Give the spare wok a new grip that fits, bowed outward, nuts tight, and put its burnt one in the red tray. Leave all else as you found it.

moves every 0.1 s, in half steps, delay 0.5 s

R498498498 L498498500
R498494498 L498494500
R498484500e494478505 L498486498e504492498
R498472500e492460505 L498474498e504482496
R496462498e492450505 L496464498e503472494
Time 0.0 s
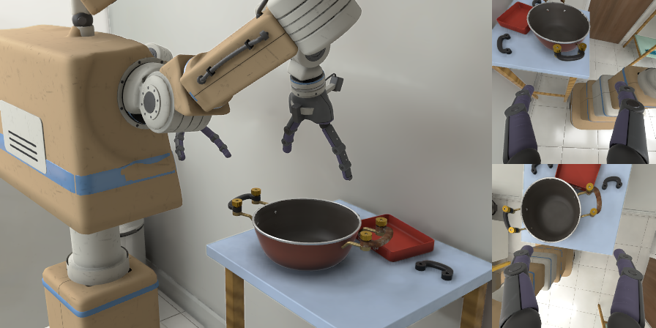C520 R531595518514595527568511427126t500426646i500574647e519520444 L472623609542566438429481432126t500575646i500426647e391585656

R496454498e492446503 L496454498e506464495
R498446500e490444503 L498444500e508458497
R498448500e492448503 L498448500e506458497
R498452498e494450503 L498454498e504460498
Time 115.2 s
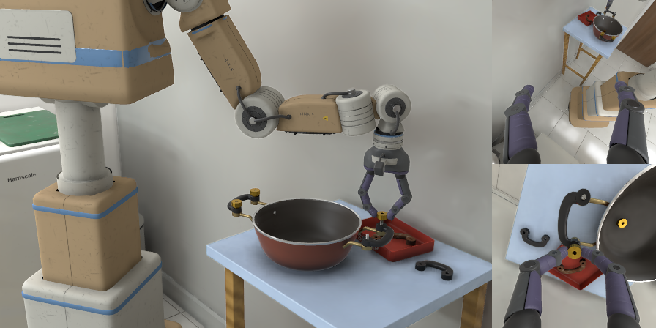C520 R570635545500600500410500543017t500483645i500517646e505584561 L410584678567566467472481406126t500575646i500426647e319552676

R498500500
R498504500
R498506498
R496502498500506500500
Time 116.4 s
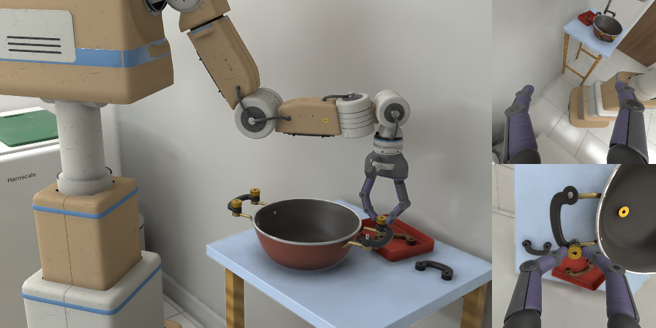C520 R570637545500600500436500577017t500484645i500517646e504584560 L410584678567566467472481406126t500575646i500426647e319552676

R496498500500608500500
R498498500500610500500
R498498500500608500500
R498498500500608500500
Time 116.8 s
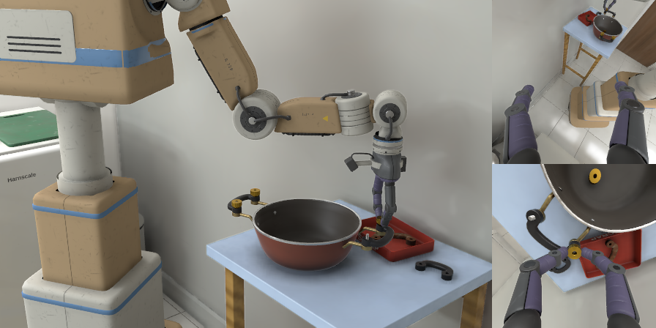C520 R570637545500600500511500599017t500484645i500517646e504584559 L410584678567566467472481406126t500575646i500426647e319552676

R498498500500610500500
R498498500500608500500e520488496
R498498498500608500500 L498498498
R498498498500608500500
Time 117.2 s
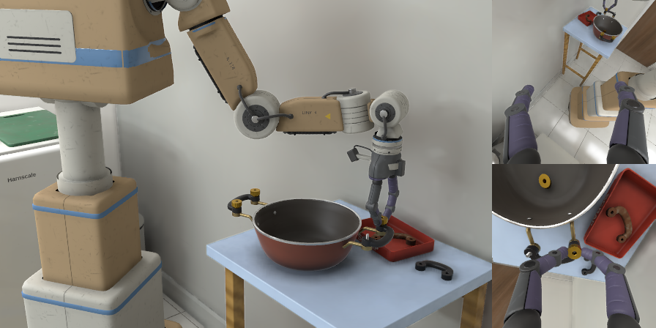C520 R570637545500600500579500561017t500484645i500517646e505584558 L410584678567566467472481406126t500575646i500426647e319552676

R498498500500608500500
R498498500500608500500
R498498498500606500500e514490505
R498498498500604500500e508496503
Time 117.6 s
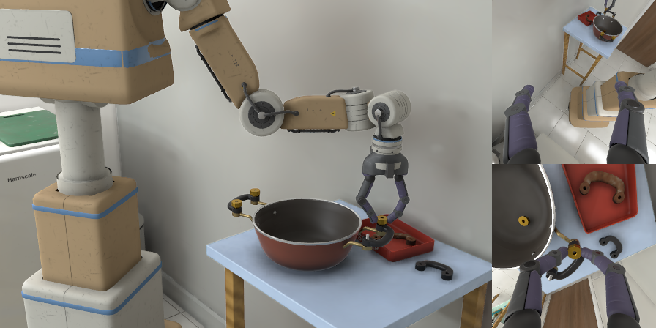C520 R570637545500600500599500484017t500484645i500517646e508582557 L410584678567566467472481406126t500575646i500426647e319552676

R498498498500608500500e504498504
R498498498500608500500e502500504
R498498498500608500500e502500504
R498498498500608498500e500500504
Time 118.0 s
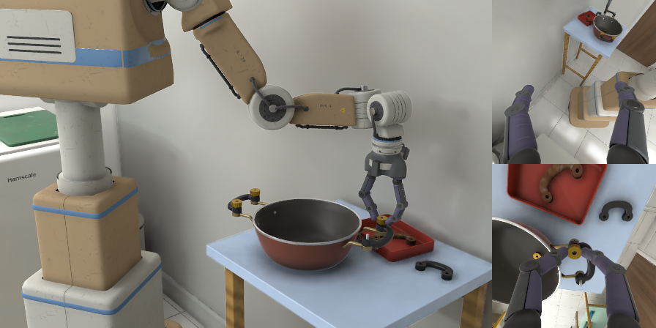C520 R570637545500600500556500417017t500484645i500517646e512579557 L410584678567566467472481406126t500575646i500426647e319552676

R498498498500610498500e500500504
R498498498500610500500e500500502
R498498498500608500500e502500502
R498498498500610500500e502500502
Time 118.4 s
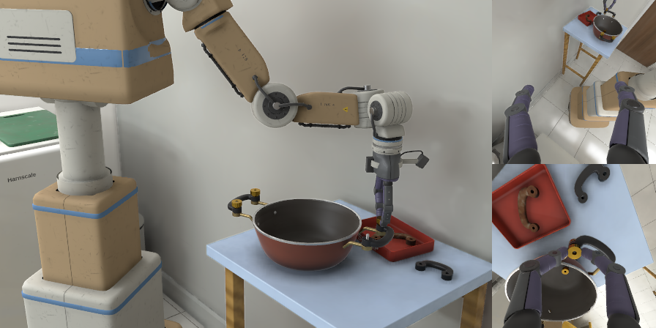C520 R570637545500600500480500402017t500484645i500517646e512579558 L410584678567566467472481406126t500575646i500426647e319552676

R498498498500610500500e502500502
R498498498500610498500e500500502
R498498498500608498500e502500504
R498498498500602500500e504498504
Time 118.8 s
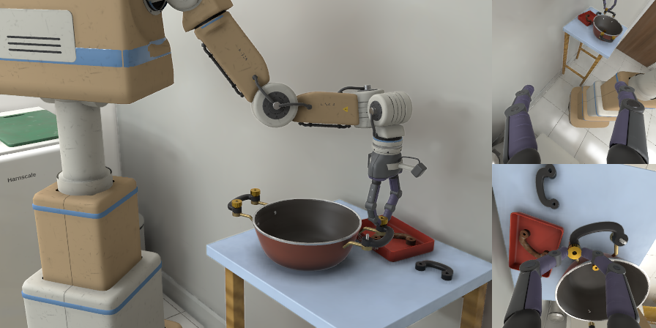C520 R570638545500600500415500447017t500484645i500517646e512579558 L410584678567566467472481406126t500575646i500426647e319552676

R498498498502564500500
R498498498500522500500
hold
hold
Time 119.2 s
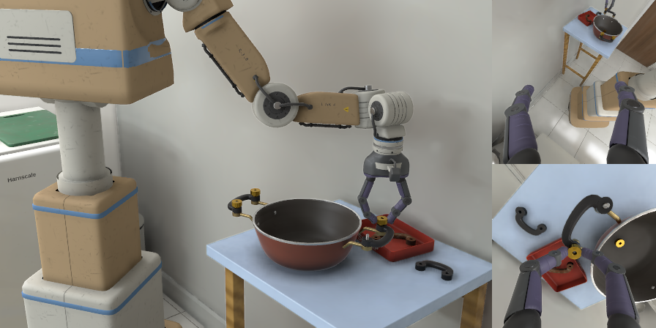C520 R570638545500600499403501525017t500484645i500517646e513579558 L410584678567566467472481406126t500575646i500426647e319552676

R496498500t500512495i500481492
R496496500500498500500t500504499i500493498
R496496500502496500500t500499500i500501500
R498496498502490498500t500497500i500503500
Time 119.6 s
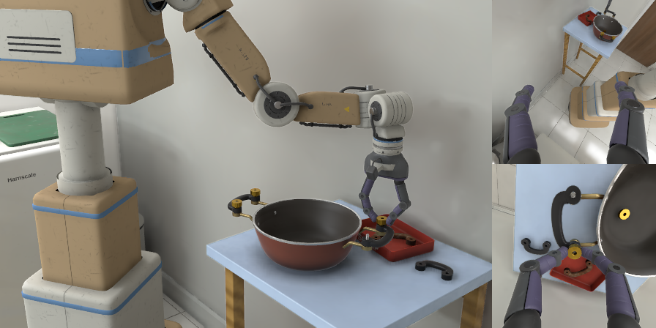C520 R570638545500600499420500560017t500484645i500517646e513579558 L410584678567566467472481406126t500575646i500426647e319552676

R498496498500452500500t500496500i500505500
R498496498500412500500t500495500i500506500
R496498500500394500500i500504500
R496498500500390498500
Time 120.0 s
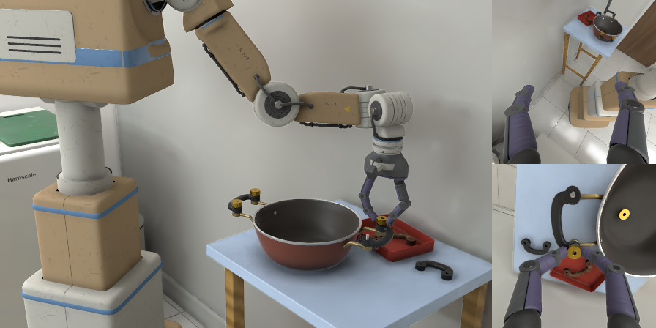C520 R570638545500600499419500559018t500483646i500517646e513579558 L410584678567566467472481406126t500575646i500426647e319552676

R498496498500392498500t500499500
R498496498500392500500
R498498498500390500500
R498496498502392500500
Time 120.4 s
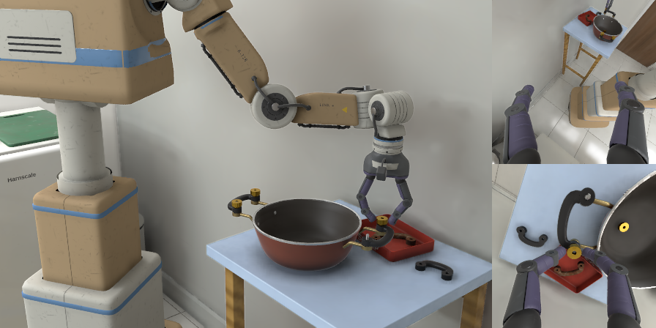C520 R570637545500600500402500518029t500477646i500523646e510581557 L410584678567566467472481406126t500575646i500426647e319552676

R496496498502392500500
R498498498500392500500
R498498500500388498500
R498496500502390500500
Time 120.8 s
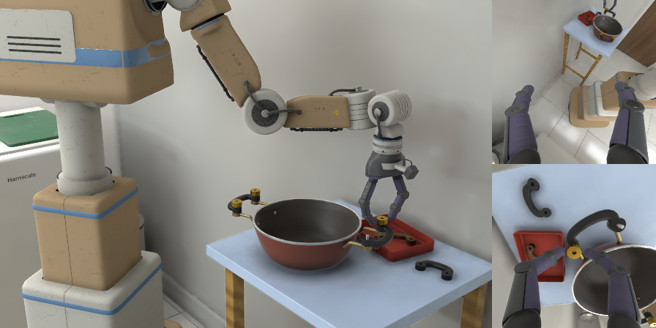C520 R570637545500600499414499448032t500476646i500524646e507582557 L410584678567566467472481406126t500575646i500426647e319552676

R498496498500390500500
R498496498500392500500
R498498498500392500500
R498498498502390500500
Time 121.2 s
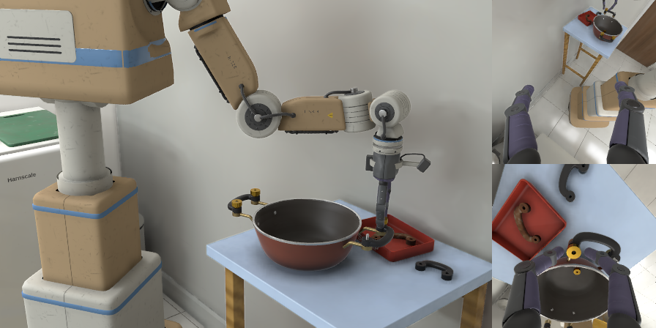C520 R570638545500600499489499401032t500476646i500524646e504584558 L410584678567566467472481406126t500575646i500426647e319552676

R498496498502390500500
R498496500500390500500
R498496500500390500500
R498496498500390500500
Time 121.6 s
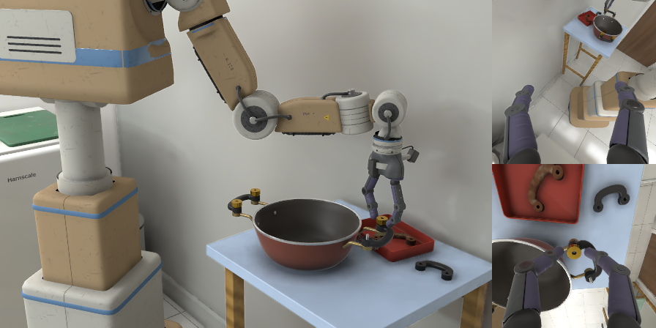C520 R570637545500600499565500424032t500476646i500524646e504585559 L410584678567566467472481406126t500575646i500426647e319552676

R498496498500392500500
R498498498500388500500
R498498498500390502500e522488496
R498496498500390502500
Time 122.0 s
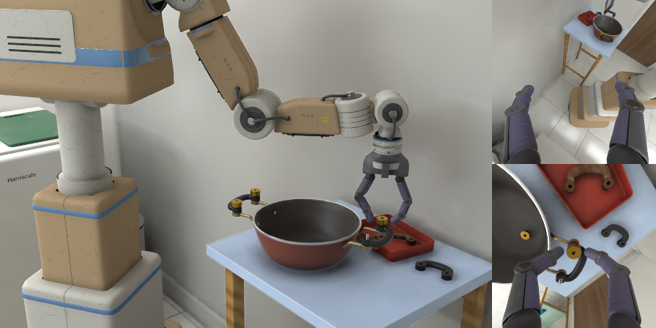C520 R570637545500600499600500497032t500476646i500524646e505584560 L410584678567566467472481406126t500575646i500426647e319552676

R498496498500390500500
R496496500500392500500
R496496500500392502500
R498496498500390502500
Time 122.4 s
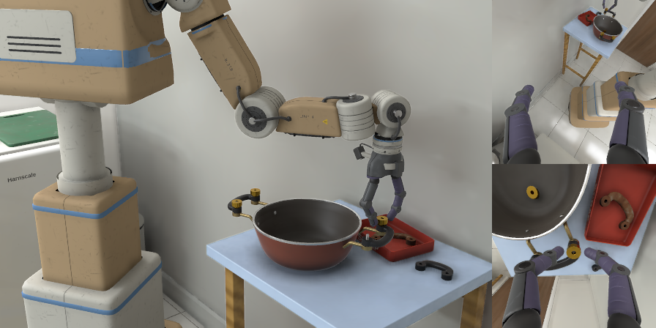C520 R570638545500600499571500571032t500476646i500524646e507583560 L410584678567566467472481406126t500575646i500426647e319552676

R498496498502392500500e507492493
R498496498502392500500e500500500
R496498500500390500500e498502502
R498496500500392500500e500500500
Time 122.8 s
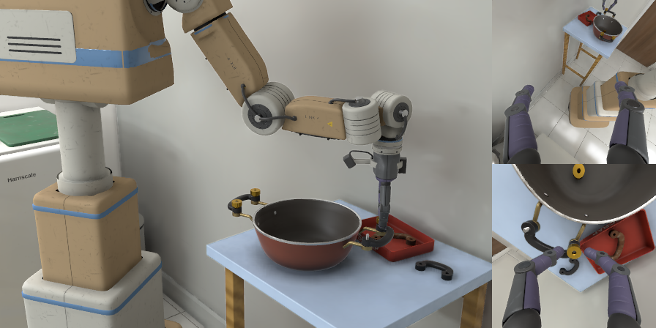C520 R570638545500600499496501600032t500476646i500524646e511580558 L410584678567566467472481406126t500575646i500426647e319552676

R498496498500418500500
R498496498500448500500e500500500
R498498498500468500500
R496498498500482500500
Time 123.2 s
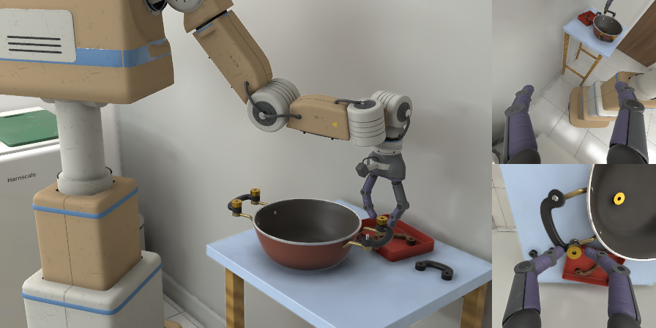C520 R570638545500600500424500565032t500476646i500524646e512579558 L410584678567566467472481406126t500575646i500426647e319552676

R496496498
R498496498500498500500
Re494504505
hold
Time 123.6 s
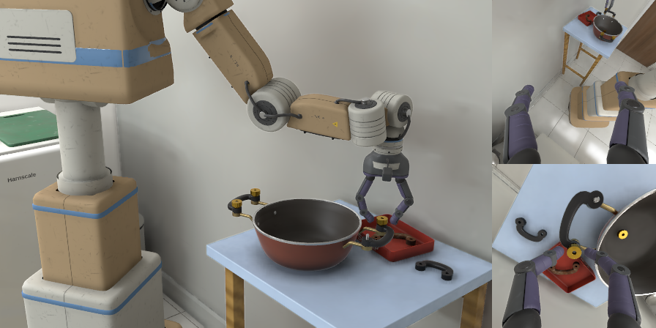C520 R570637545500600500401500517032t500476646i500524646e512579557 L410584678567566467472481406126t500575646i500426647e319552676

R496496500500500498500
hold
hold
Rt500505500i500496500
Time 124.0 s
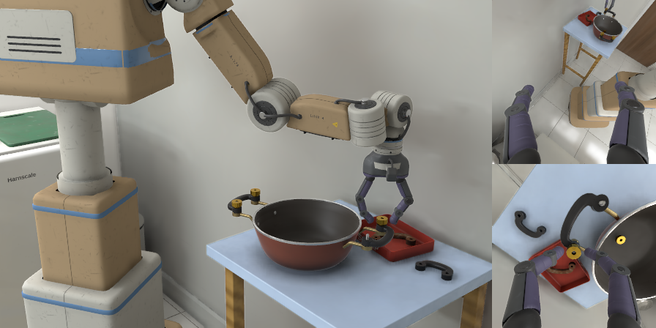C520 R570637545500600500401500511032t500476646i500524646e512579558 L410584678567566467472481406126t500575646i500426647e319552676

hold
Rt500505500i500496500
R498496500500502500500t500505500i500496500
Rt500505500i500496500
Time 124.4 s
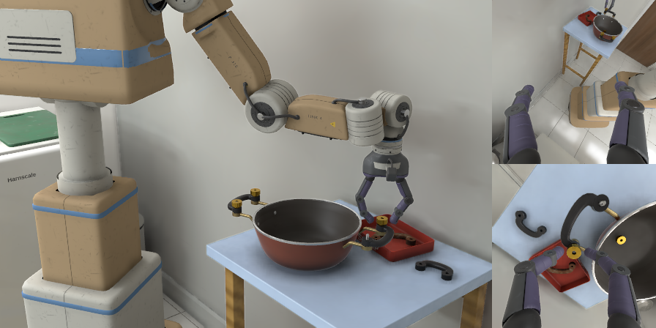C520 R570637545500600500401500511032t500476646i500524646e511580558 L410584678567566467472481406126t500575646i500426647e319552676

Rt500499500i500496500
R496496498500502500500t500504499i500496499
R498496498500510500500t500511496i500487495
R498498498500546500500t500518493i500479491
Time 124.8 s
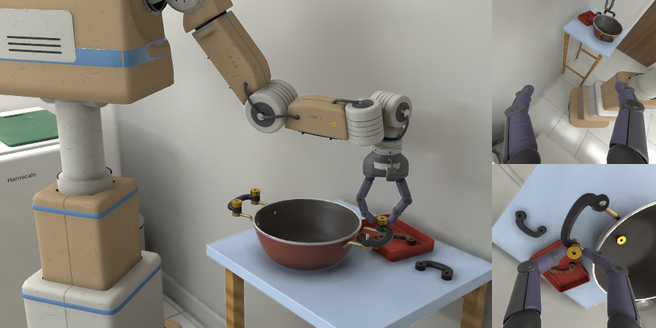C520 R570637545500600500401500512023t500481646i500520646e511580558 L410584678567566467472481406126t500575646i500426647e319552676

R498498498500584500500t500518492i500476489
R496496498500602500500t500518492i500475489
R496496498500606500500
R496496500500608498500
